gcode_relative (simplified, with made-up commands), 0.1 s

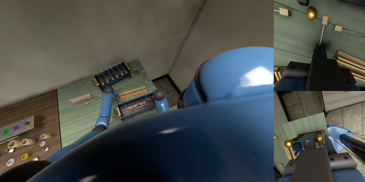R 227 -302 149, -2 -26 -97, -100 7 0, 36. L 505 47 16, 18 3 -98, 14 -99 0, 4. Base. Camera 86 -26 890, 39 -18 -90, -42 -91 0

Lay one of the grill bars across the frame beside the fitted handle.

T1 G91 G1 X0.2 Y0.0 Z1.8
T2 G91 G1 X0.0 Y0.0 Z13.0 A0.0 B0.0 C0.0 S0.0
